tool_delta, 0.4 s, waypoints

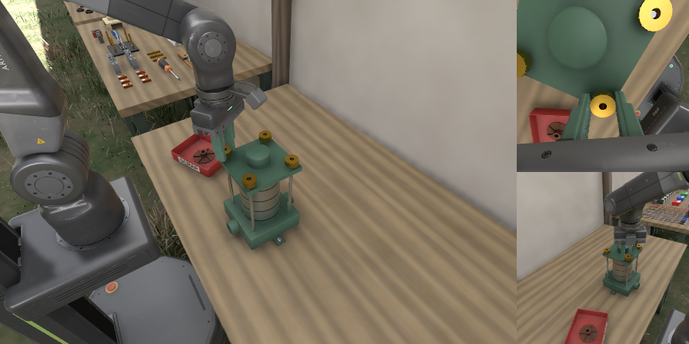R -86 387 468, 0 100 0, -45 0 -89, 27. Camera 604, -3 70 72, 100 4 0

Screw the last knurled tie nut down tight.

R498500500500500611473
